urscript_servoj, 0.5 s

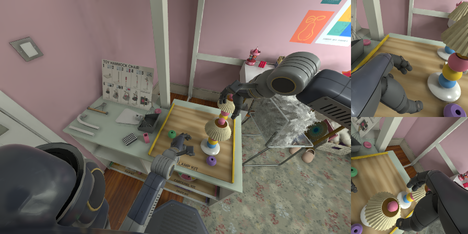R joints 39 100 -77 101 82 -70 37, 490 -55 334, 0 0 -100, 87 49 0, 70, tips 15 4 124, 24 89 125, 6 90 125, -10 40 66, -21 39 60. L joints 32 -28 -45 118 -16 -41 48, 413 53 104, 38 -55 -74, -87 -49 -8, 69, tips 15 -5 124, 24 -89 125, 6 -89 125, -10 -40 66, -21 -40 59. Torso joints 578. Base. Camera 94 36 678, 63 20 -75, 31 -95 1
servoj([0.6753, 1.7517, -1.3524, 1.7630, 1.4241, -1.2183, 0.6489]) # right
rq_move(69) # right
set_thumb([0.015, 0.004, 0.124]) # right
set_index([0.024, 0.089, 0.125]) # right
set_middle([0.006, 0.090, 0.125]) # right
set_ring([-0.010, 0.040, 0.066]) # right
set_little([-0.021, 0.039, 0.060]) # right
servoj([0.5631, -0.4856, -0.7842, 2.0608, -0.2732, -0.7092, 0.8298]) # left
rq_move(71) # left
set_thumb([0.015, -0.005, 0.124]) # left
set_index([0.024, -0.089, 0.125]) # left
set_middle([0.006, -0.089, 0.125]) # left
set_ring([-0.010, -0.040, 0.066]) # left
set_little([-0.021, -0.040, 0.059]) # left
set_torso([0.578])
set_base([0.000, 0.000, 0.0000])

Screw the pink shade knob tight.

halt
